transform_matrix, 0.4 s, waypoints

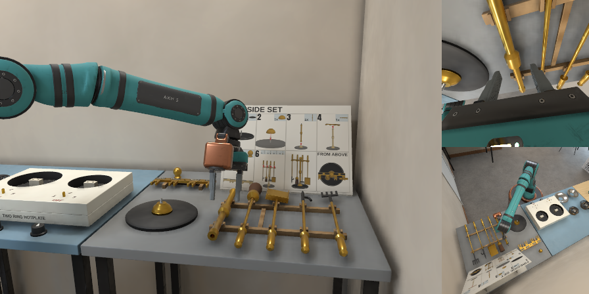R 620 -605 63, -38 -4 -93, 10 -99 0, 58. Base. Camera -295 -881 425, 93 29 -23, 29 -96 -2
matrix: 0.921 0.103 -0.376 0.620 0.096 -0.995 -0.036 -0.605 -0.377 -0.003 -0.926 0.063; gripper: 0.058
base: 0.000 0.000 0.000

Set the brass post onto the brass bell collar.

matrix: 0.921 0.103 -0.375 0.622 0.096 -0.995 -0.036 -0.604 -0.377 -0.003 -0.926 0.052; gripper: 0.054
